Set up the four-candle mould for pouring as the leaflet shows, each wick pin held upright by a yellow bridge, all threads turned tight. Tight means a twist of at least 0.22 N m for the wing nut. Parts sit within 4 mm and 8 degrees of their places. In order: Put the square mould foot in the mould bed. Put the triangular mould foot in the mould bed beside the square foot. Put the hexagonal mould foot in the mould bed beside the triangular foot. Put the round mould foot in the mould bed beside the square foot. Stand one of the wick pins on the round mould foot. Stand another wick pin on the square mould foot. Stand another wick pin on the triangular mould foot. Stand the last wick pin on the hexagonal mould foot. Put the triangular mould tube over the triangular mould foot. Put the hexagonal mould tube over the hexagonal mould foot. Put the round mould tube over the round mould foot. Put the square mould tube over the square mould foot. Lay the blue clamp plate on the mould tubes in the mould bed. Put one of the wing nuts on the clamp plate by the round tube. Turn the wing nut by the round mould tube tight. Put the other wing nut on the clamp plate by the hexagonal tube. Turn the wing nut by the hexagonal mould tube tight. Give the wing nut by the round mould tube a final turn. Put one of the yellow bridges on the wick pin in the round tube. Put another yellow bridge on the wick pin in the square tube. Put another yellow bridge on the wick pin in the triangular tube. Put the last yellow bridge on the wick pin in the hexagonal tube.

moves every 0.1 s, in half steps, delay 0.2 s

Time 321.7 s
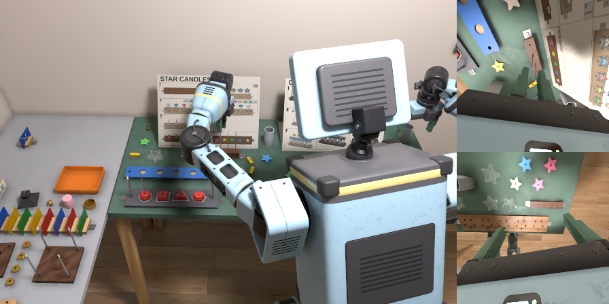C543 R668729524500600500597500525110e729704486 L497754553500600500549500587018e481708478

L500526500502502500500
L498512500
L500502500500500500500
L500500500500500500482
L500500500500500500500
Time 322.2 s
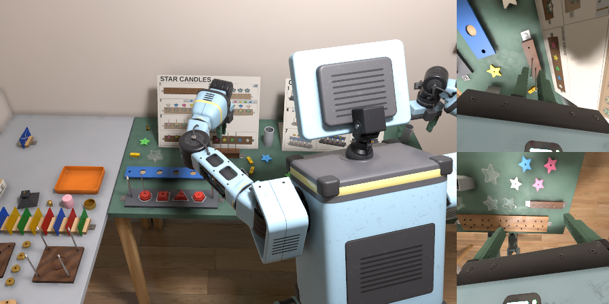C543 R668729524500600500597500525110e729704486 L497762553500600500550500587018e480712478

L500500500
hold
hold
hold
L500486500
L500470500
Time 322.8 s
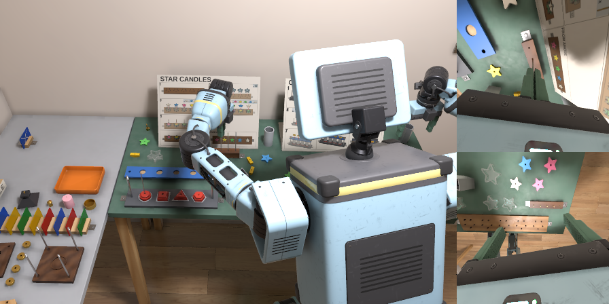C543 R668729524500600500597500525110e729704486 L497762553500600500550500587002e480712478

L500454500
L498448498e500470498
L489458487500506500500
L477474473500514500500
L459490454500524500500
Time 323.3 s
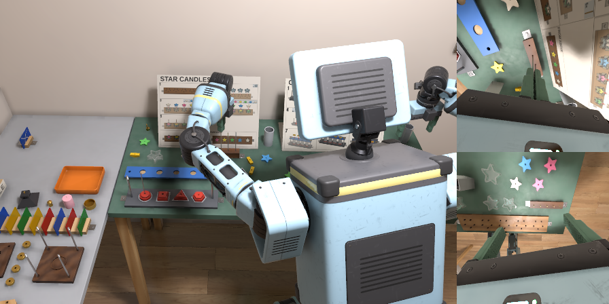C543 R668729524500600500597500525110e729704486 L497753553500600500550500587002e480708478

L443498437500532500500
L436502428498534500500
L436500426498536500500
L438500426498536500500e450500425
L438502426500536500500e454498421
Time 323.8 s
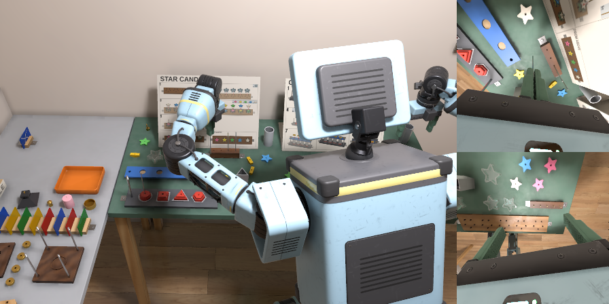C543 R668729524500600500597500525110e729704486 L485750539500600501569500573002e468707465

L436502428500536498500
L436500428500536498500
L436502426498536500500
L436502426498536502500
L436502428500536500500
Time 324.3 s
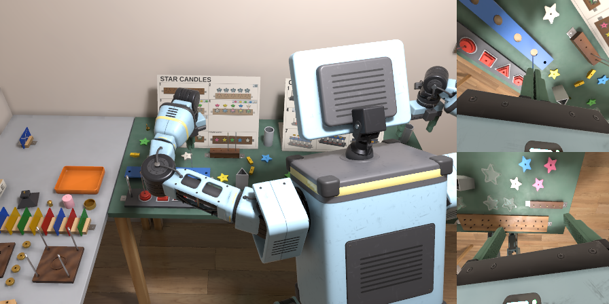C543 R668729524500600500597500525110e729704486 L470750521501600501588499548002e456708444

L436500428500536500500
L438500428500536500500
L444502433498534500500
L459510452498524500500
L475518473500514500500
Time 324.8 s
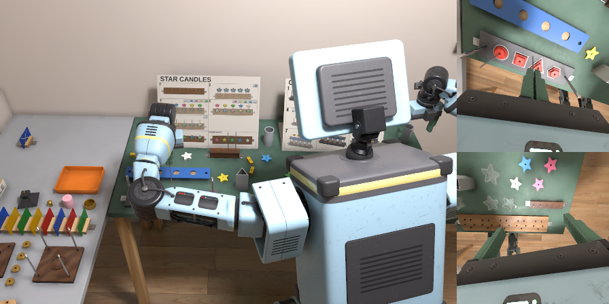C543 R668729524500600500597500525110e729704486 L451751500501600501599499513002e451710424

L489514489500506502500
hold
hold
hold
L502502500
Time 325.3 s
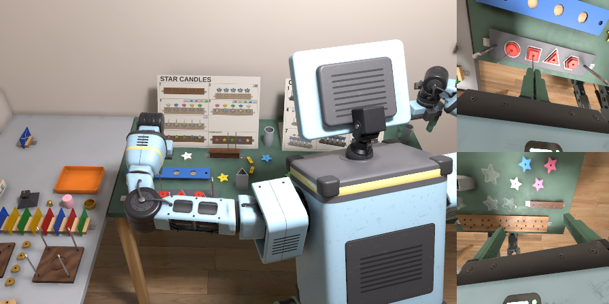C543 R668729524500600500597500525110e729704486 L445753492500600500600500500002e451710416

L504506500
L502510498
L502510498
L502510498
L500510500
